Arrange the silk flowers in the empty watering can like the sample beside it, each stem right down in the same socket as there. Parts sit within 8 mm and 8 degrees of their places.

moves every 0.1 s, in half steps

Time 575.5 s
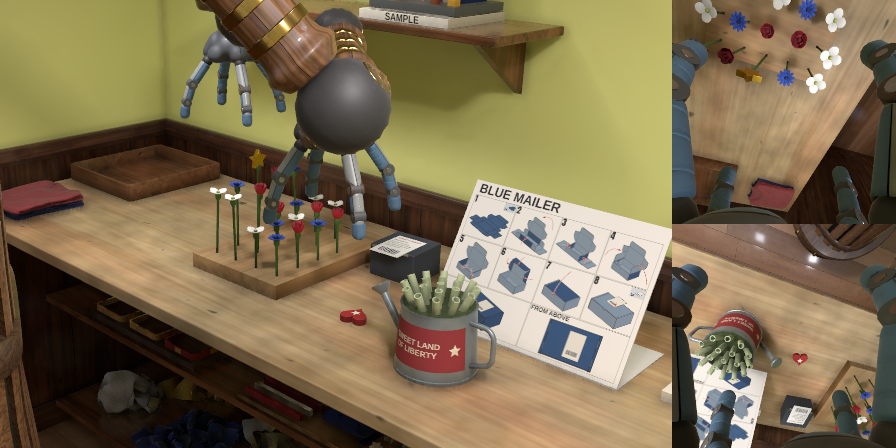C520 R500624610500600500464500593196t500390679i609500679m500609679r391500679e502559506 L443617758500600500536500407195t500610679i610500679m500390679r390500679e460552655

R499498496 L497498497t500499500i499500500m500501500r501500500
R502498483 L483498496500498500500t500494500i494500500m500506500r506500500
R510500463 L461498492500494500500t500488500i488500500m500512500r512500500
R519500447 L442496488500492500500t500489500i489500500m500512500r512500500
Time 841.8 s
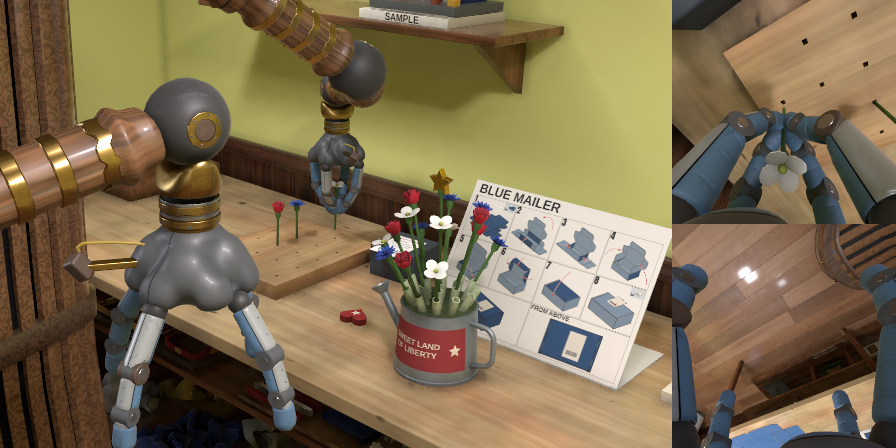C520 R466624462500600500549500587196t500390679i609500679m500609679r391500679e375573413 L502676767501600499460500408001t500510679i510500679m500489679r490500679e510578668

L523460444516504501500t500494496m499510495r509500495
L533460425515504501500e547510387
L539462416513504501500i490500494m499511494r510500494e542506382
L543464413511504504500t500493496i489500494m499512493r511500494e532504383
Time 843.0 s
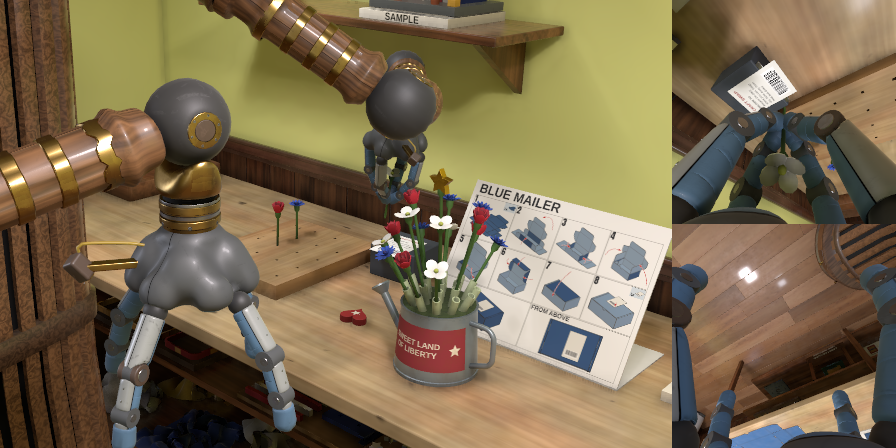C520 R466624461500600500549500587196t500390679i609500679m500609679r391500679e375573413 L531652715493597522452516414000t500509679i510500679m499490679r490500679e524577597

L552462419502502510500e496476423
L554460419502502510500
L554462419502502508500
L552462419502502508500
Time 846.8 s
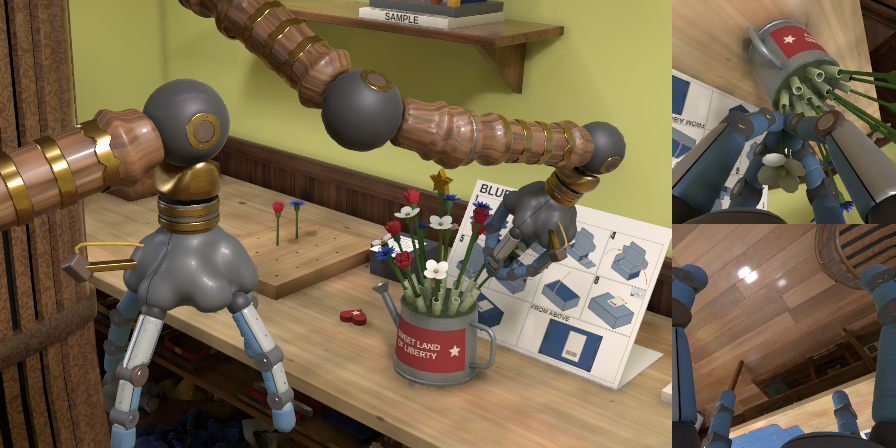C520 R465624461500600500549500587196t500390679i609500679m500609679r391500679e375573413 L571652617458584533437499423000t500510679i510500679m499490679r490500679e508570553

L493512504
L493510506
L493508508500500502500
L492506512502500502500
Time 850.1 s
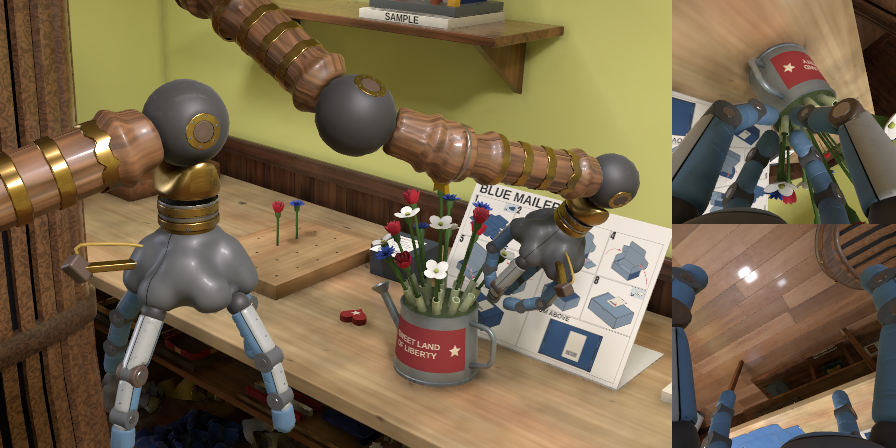C520 R465624461500600500549500587196t500390679i609500679m500609679r391500679e375573413 L573656604456581538436501423024t500522678i522500679m500478679r478500679e507570552

L531412522497492495500e536454505
L523412540499492494500t500503500i503500500m500497500r497500500e531454503
L514412556499492494500i503500500r497500500e526460505
L504416567498492492500t500503500i503500500m500497500r497500500e524468505
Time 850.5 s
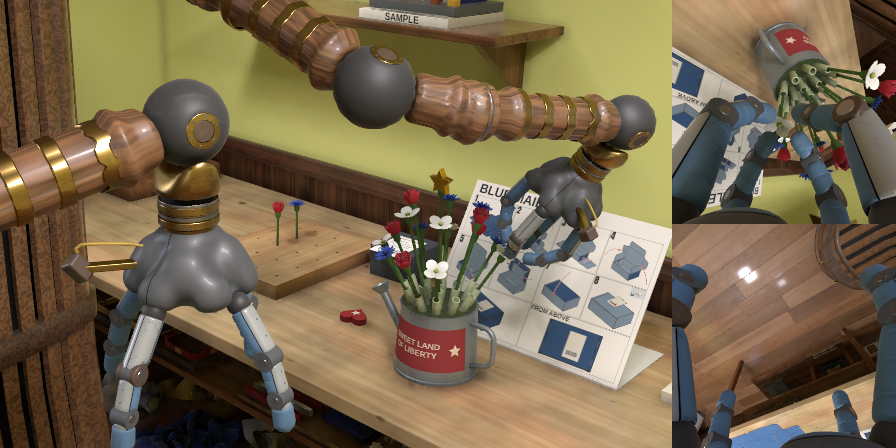C520 R465624461500600500549500587196t500390679i609500679m500609679r391500679e375572413 L579637611457584534441503419031t500525678i525500679m500475678r475500679e512560551

L490424578498492492500i503500500m500497500r497500500e518476506
L480434586498492492500t500503500i503500500m500497500r497500500e516480509
L470448590498492490500m500497500r497500500e515488511
L463460592500492490500t500503500i503500500m500497500r497500500e511496512
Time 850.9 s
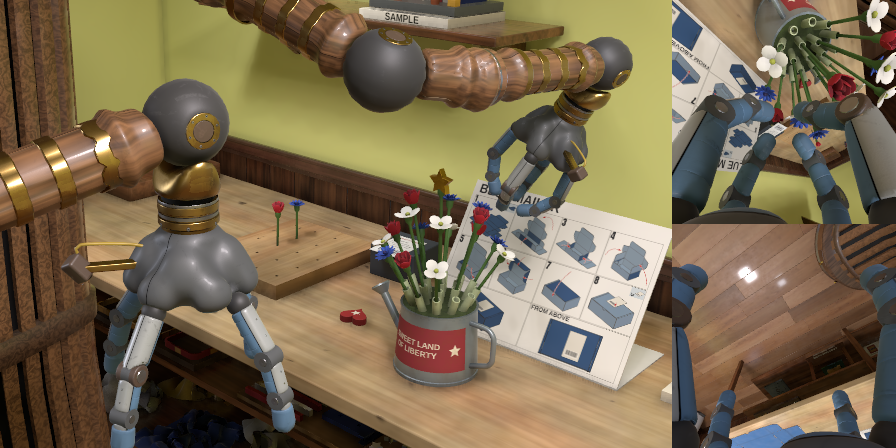C520 R465624461500600500549500587196t500390679i609500679m500609679r391500679e375573413 L575622629462588529447505416037t500528678i528500679m500472678r472500679e515556551

L455472594500492492500e509500512
L449484595500492490500t500503500i503500500m500497500r497500500e512506518
L443494594500492490500e511512520
L439500595500492490500t500502500i503500500m500498500r498500500e509514525
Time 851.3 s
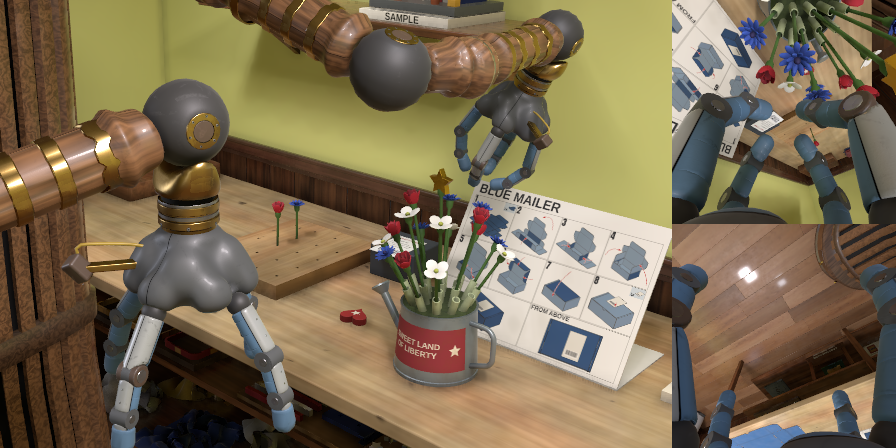C520 R465624461500600500549500587196t500390679i609500679m500609679r391500679e375573413 L565618649467591526453508412043t500531678i531500679m500469678r469500679e517556555

L436508594500494490500e510516528
L436512592500494490500r499500500e513518532
L435516590498494490500e516516535
L435518588498494490500e517516541
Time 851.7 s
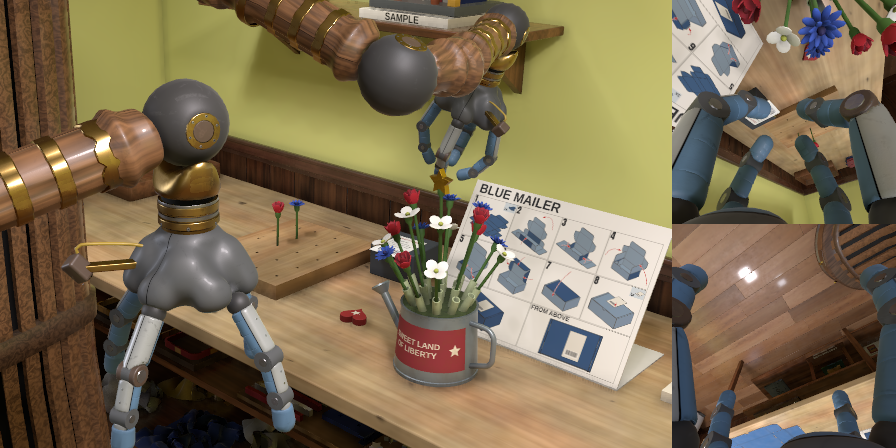C520 R465624461500600500549500587196t500390679i609500679m500609679r391500679e375573413 L551621669474594523458510410045t500532678i533500679m500468678r468500679e521559562

L435520588500494490500e516518546
L433522588500494490500e517520552
L433524588500494490500e519520557
L433524586498494490500e520518563
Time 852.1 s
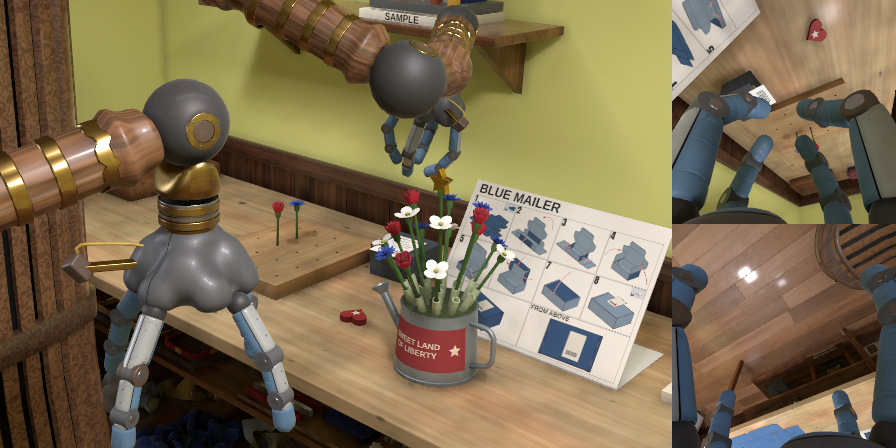C520 R466624461500600500549500587196t500390679i609500679m500609679r391500679e375573413 L537626689480596521463512408045t500532678i533500679m500468678r467500679e525563574

L435524586498494490500e519516570
L433526586500494490500e516518574
L433528586500494490500e513518577
L434528584498494490500e510518584
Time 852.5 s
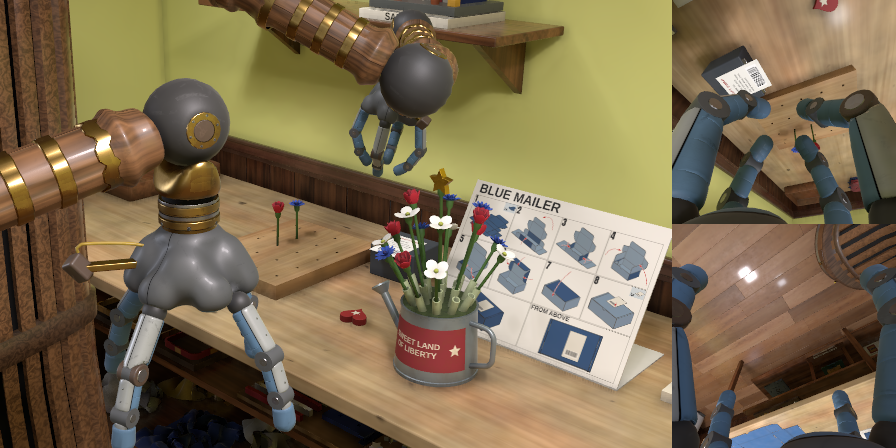C520 R466624461500600500549500587196t500390679i609500679m500609679r391500679e375573413 L523632707486597518468513406045t500532678i533500679m500468678r467500679e529567591

L434528584498496490500e509516588
L432530584498496492500e503518589
L432532582498494492500e497516593
L434532582498494490500e494514595
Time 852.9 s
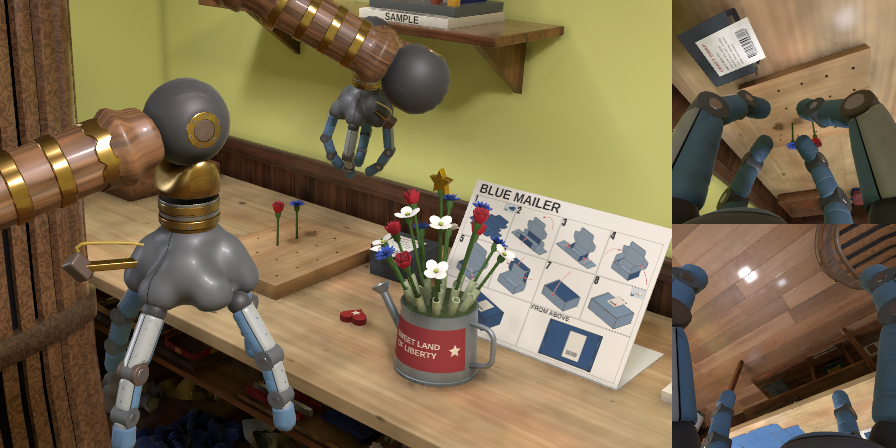C520 R466624461500600500549500587196t500390679i609500679m500609679r391500679e375572413 L509639726492598515473512405045t500532678i533500679m500468678r467500679e530570613

L434532582498494490500e491512598
L434534582496496493500e483512602
L436536581496496493500e477510603
L438536583496494493500e471510602
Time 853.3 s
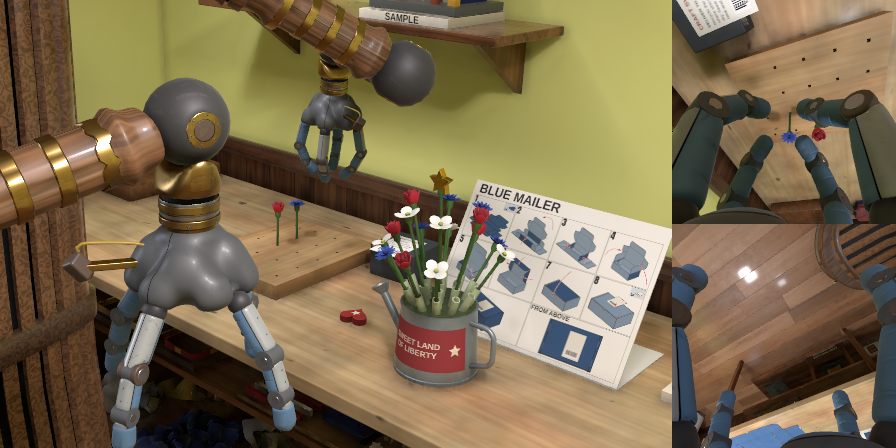C520 R466624462500600500549500587196t500390679i609500679m500609679r391500679e375573413 L495648744497599511477510403045t500532678i533500679m500468678r467500679e527572637

L440538583496494493500e463508604
L440540581494494493500e457504605
L447542575491494496500e452502600
L455544567489496498500e450502591
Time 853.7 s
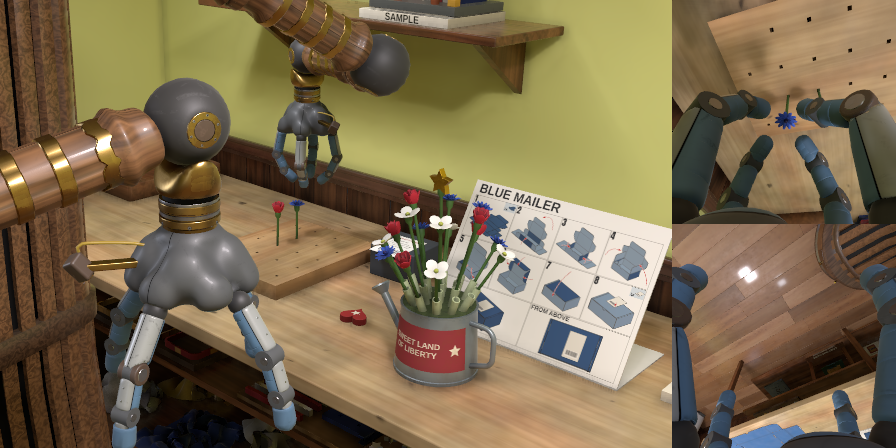C520 R466624462500600500549500587196t500390679i609500679m500609679r391500679e375573413 L483657762501600505483505402045t500532678i533500679m500468678r467500679e517573662

L469542548490496500500e456502569
L481536527492496502500e467502546
L492520510496498501500
hold
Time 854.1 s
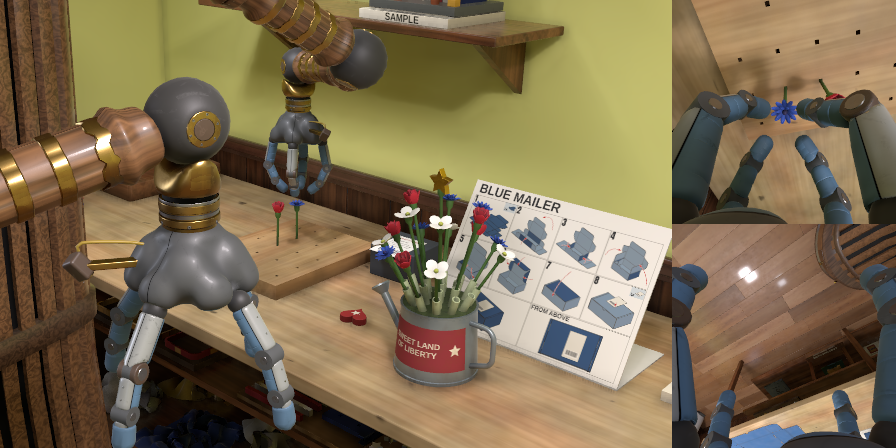C520 R466624462500600500549500587196t500390679i609500679m500609679r391500679e375572413 L478665769500600498485498401045t500532678i533500679m500468678r467500679e509573674

hold
hold
hold
hold
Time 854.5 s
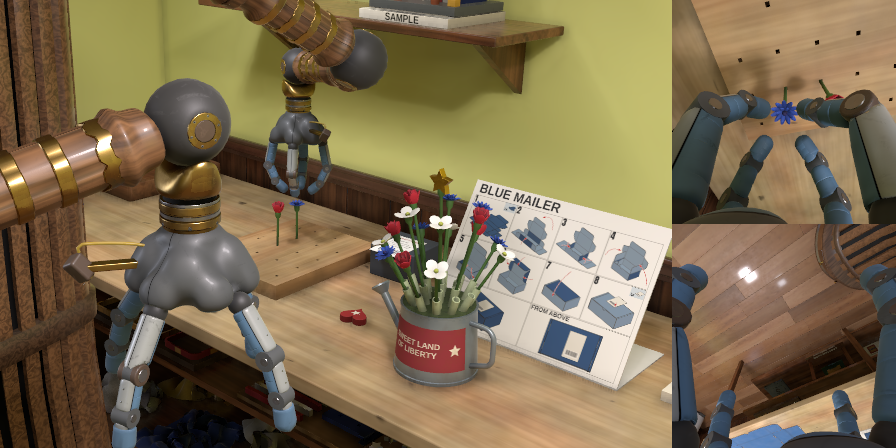C520 R466624461500600500549500587196t500390679i609500679m500609679r391500679e375572413 L479665769500600498485498401045t500532678i533500679m500468678r467500679e509574673

L498512500
L498526500
L498538498
L497544497t500498500i498500500m500502500r502500500
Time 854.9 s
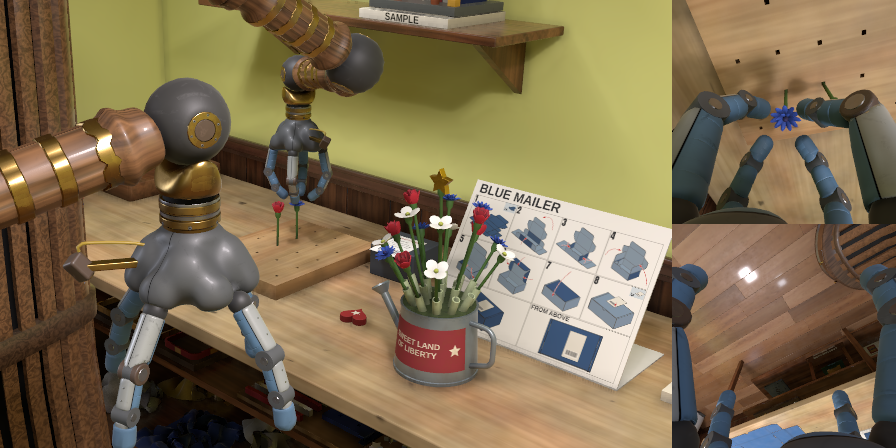C520 R466624462500600500549500587196t500390679i609500679m500609679r391500679e375572413 L479670769500600498485498401045t500532678i533500679m500468678r467500679e507576674

L497550497t500499499i498500499m500502499r502500499
L497554495t500496498i493500497m500506497r507500497e486518501
L497552495t500497501i496500501m500503501r504500501
L499548494t500495501i495500501m500505501r505500501
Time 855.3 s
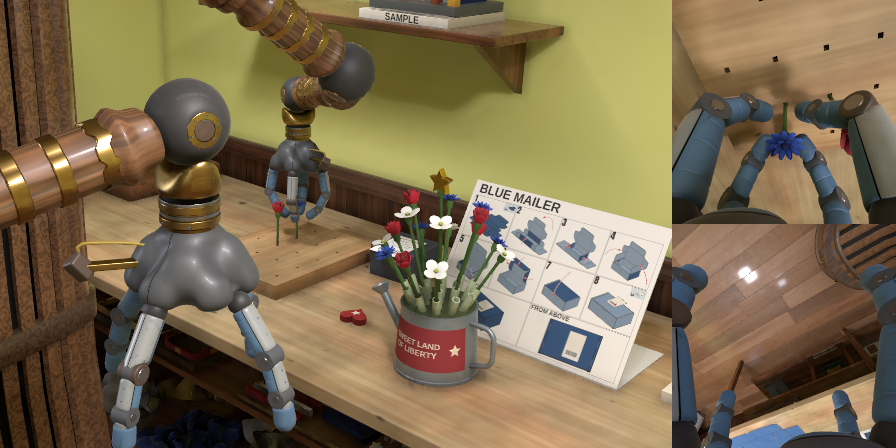C520 R466624462500600500549500587196t500390679i609500679m500609679r391500679e375573413 L479682768500600498485498401038t500529677i528500677m500472677r472500677e503580674

L499538496500500500500t500491502i492500502m500508502r509500502
L497528497t500489500i488500500m500511500r512500500
L496514499t500498499i497500499m500503499r504500499
Lt500495497i491500496m500509496r509500496
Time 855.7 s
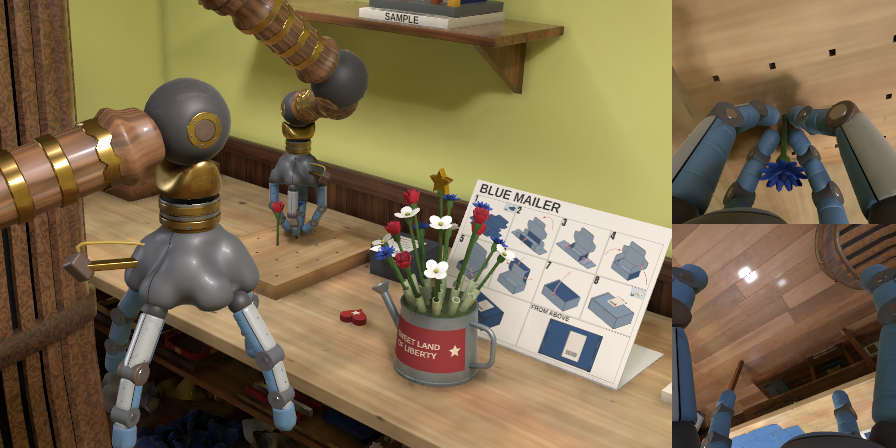C520 R466624462500600500549500587196t500390679i609500679m500609679r391500679e375573413 L478689767500600498485498401020t500519679i520500679m500480679r481500679e501583674

Lt500496500i496500500m500504500r503500500
L500498498t500497500i496500499m500503499r504500499
Lt500502502i502500502m500498502r499500502
Lt500497501i497500501m500503501r503500501
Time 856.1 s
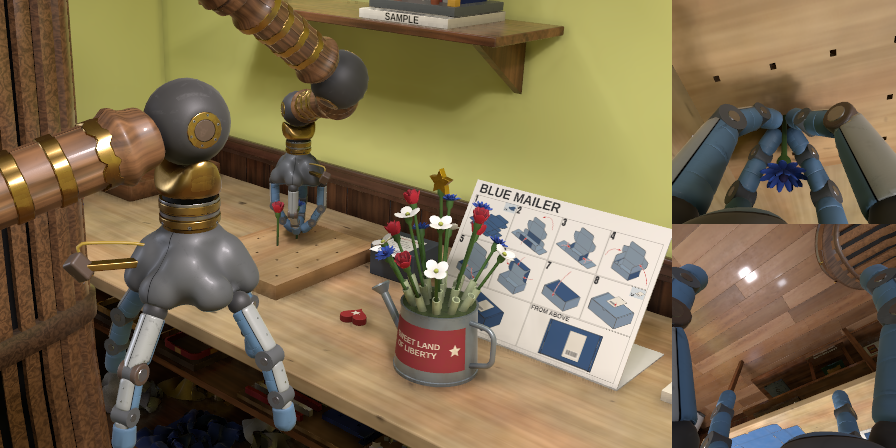C520 R466624462500600500549500587196t500390679i609500679m500609679r391500679e375573413 L479689767500600498485498401014t500517678i516500678m500484678r485500678e501583674

Lm500502501r503500501
Lt500494500i495500500m500505500r505500500
Lt500494500i494500500m500505500r506500500
Lt500494500i494500500m500505500r506500500
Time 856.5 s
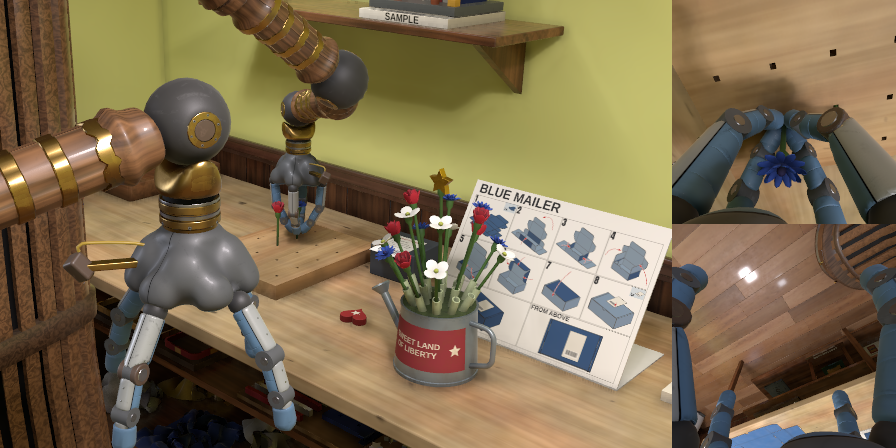C520 R466624462500600500549500587196t500390679i609500679m500609679r391500679e375573413 L479689767500600498485498401006t500512680i513500680m500486679r488500680e501583674

Lt500494499i494500499m500506499r506500499
Lt500499499i497500499m500507499r502500499
Lt500495497i493501496m500506497r508500496
Lt500492495i488501493m500510494r513500493
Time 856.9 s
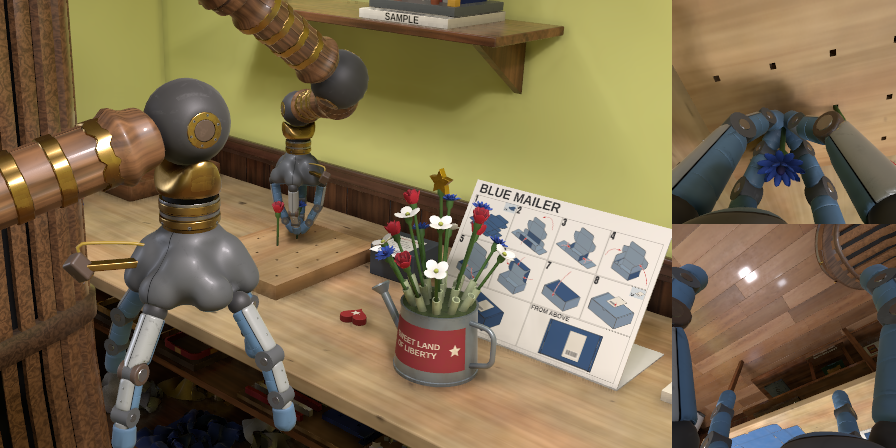C520 R466624462500600500549500587196t500390679i609500679m500609679r391500679e375573413 L479689767500600498485498401002t500511680i511500680m500489680r489500681e501583674

Lt500489494i485500491m500512492r516500491
L496496499m500512492
L498488498
L498480500
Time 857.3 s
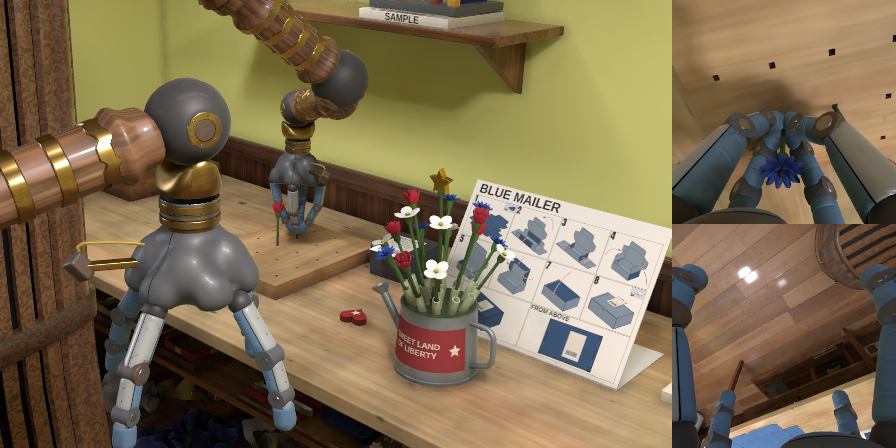C520 R466624462500600500549500587196t500390679i609500679m500609679r391500679e375573413 L479688767500600498485498401000t500509679i510500680m500489679r491500680e501583674

L498468500t500491495
L498460500e518482498
L498456500e520480498
L498458500e516484499
